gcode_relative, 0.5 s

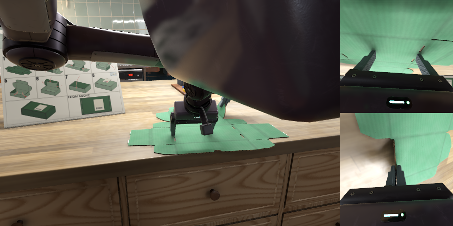R 623 -274 40, 12 41 -90, 20 88 43, 2. L 463 -69 18, 58 -14 -80, 23 97 0, 99. Base. Camera -106 181 268, 91 -29 -30, -31 -95 -2

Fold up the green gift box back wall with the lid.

T1 G91 G1 X-13.4 Y-7.1 Z23.3 A15.0 B-18.9 C1.3 S0.2
T2 G91 G1 X0.2 Y-0.3 Z-0.2 A0.0 B0.0 C0.0 S99.0
